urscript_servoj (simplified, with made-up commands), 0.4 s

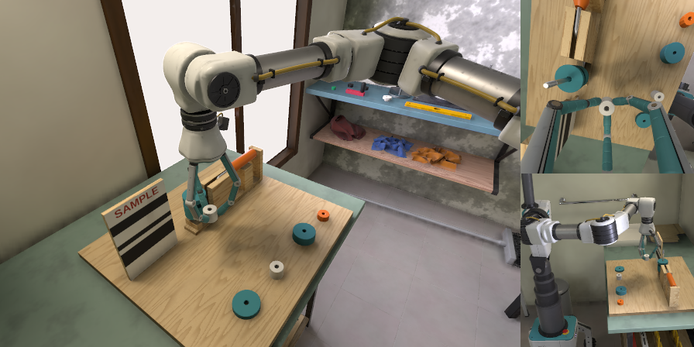R joints 103 27 -94 99 97 -88 -95, 605 -42 137, 0 0 -100, -97 23 0, 24, tips 0 -19 198, 15 9 198, -16 10 198. Torso joints 296. Base. Camera 246 249 554, 50 -65 -57, -79 -62 1
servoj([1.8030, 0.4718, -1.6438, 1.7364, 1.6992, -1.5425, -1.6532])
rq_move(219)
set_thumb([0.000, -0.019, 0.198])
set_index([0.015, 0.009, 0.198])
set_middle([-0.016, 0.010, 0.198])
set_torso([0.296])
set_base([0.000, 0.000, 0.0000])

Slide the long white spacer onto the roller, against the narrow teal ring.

servoj([1.8880, 0.3652, -1.5938, 1.4023, 1.7752, -1.6656, -1.8674])
rq_move(241)
set_thumb([0.000, -0.011, 0.196])
set_index([0.003, 0.003, 0.195])
set_middle([-0.006, 0.003, 0.194])
set_torso([0.294])
set_base([0.000, 0.000, 0.0001])
